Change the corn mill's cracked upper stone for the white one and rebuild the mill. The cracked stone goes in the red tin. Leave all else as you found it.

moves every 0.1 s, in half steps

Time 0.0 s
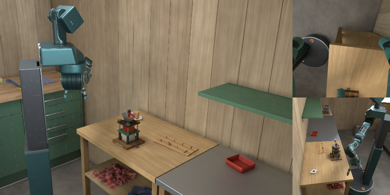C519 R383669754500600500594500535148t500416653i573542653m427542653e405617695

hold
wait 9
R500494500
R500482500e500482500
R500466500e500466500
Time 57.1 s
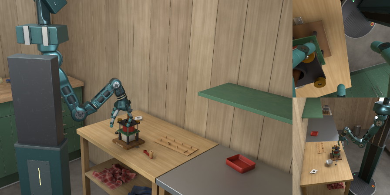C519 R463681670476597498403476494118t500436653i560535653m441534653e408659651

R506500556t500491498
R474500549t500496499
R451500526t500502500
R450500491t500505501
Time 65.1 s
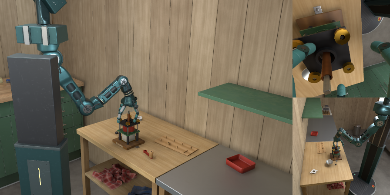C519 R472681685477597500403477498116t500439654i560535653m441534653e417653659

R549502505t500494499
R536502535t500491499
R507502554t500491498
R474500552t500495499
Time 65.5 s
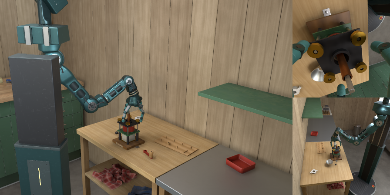C519 R478681690477597500403477501124t500426651i560535653m441534653e421650662

R451498526
R448498492t500504501
R464500462t500508501
R490500445t500510502
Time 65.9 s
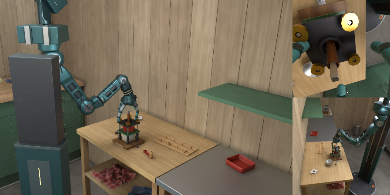C519 R470681691478597500403478496121t500431652i560535653m441534653e416653661

R520502441t500507501
R541502465
R549502502t500493500
R539502533t500491499
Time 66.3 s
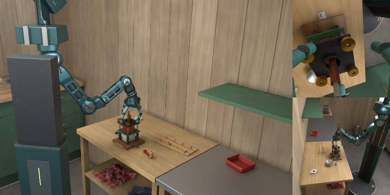C519 R477681684477597500403477500117t500438653i560535653m441534653e420652659

R512502553t500490499
R479500555t500493499
R452498531
R449498505t500503501
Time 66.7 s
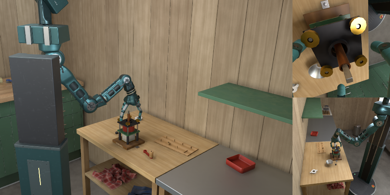C519 R473681693477597500403477500127t500423651i560535653m441534653e419651663

Rt500507501
R488500489t500508501
Rt500507501
hold
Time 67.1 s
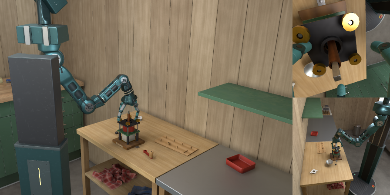C519 R471681693477597500403477498121t500432652i560535653m441534653e417652663

Rt500503501
R495500485t500501500
R490498467
R498498454t500498500
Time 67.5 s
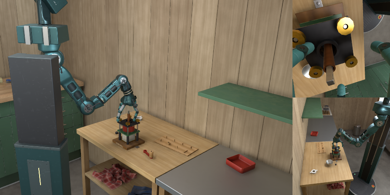C519 R470681690477597500403477498118t500436653i560535653m441534653e416653661

R522498455t500496500
R540500476t500495500
R548500506t500494499
R535500531t500495499
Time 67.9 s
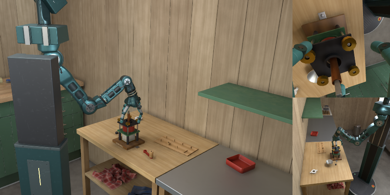C519 R478681685477597500403477500122t500430652i560535653m441534653e420651660

R508500549t500497499
R480500544
R456500525t500502501
R450498503t500504501
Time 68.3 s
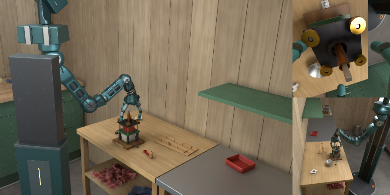C519 R473681693477597500403477499125t500425652i560535653m441534653e420651663

R459494493t500506501
R477490491t500505501
R490494498t500502500
hold
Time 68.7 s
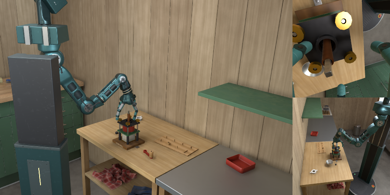C519 R469679692477597500403477499121t500432653i560535653m441534653e416653662

Rt500499500
Rt500499500
hold
Rt500502500i499499500m502499500
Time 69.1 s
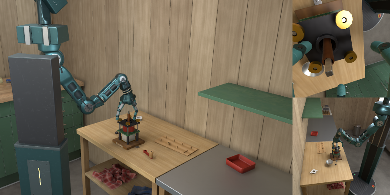C519 R469680692477597500403477499121t500431653i560535653m441534653e416653662

R502494499t500508500i494497500m507496500
R502488499t500512500i490494500m510494500
R504486499i490494500m510494500
R508488501499500498500t500506500i490494500m510494500
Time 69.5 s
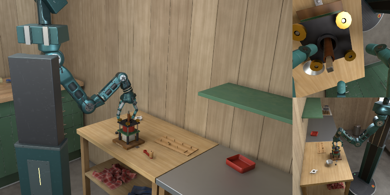C519 R470677692477597500403477499098t500442653i550529653m451528652e417652663

R516488500500500497500t500504500i490494500m510494500
R523490496500500494500t500504500i490494500m510494499
R532492494501500492500t500506500i490494496m510494494
R537494494500500487500t500508500i490494490m510494489
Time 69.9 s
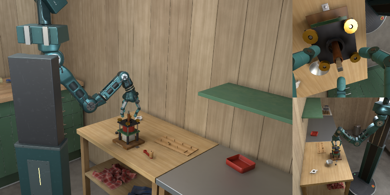C519 R475675691482598500402482499075t500448653i537522651m464521649e419651663

R540498494501500486500t500511497i490494486m511494485
R540502494501500486500t500512492i491495488m504498493
R540508494500502484500t500512488i496498493m504498494
R537514494500502484500t500511488i500500499m499500500
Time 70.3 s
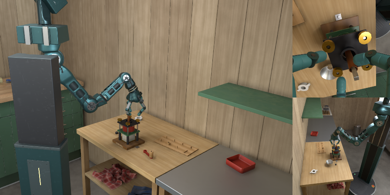C519 R484676690492600500400492500051t500464643i528516637m472516638e421650663

R532520494500502487500t500511496i493496496m509495494
R526522493499500490500t500497503i499499499m501499499
R522520494501500492500t500498500
R516518497500502494500t500499495
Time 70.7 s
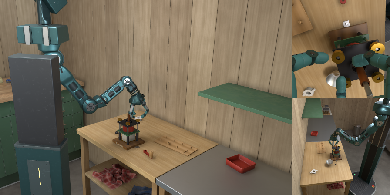C519 R489680689498600500400498500045t500466642i525515636m475515636e420651661

R509520498t500507496i494496497m506496497
R504524499500500497500t500499500i501500500m499500500
R503528500t500500499i502501501
R500528500
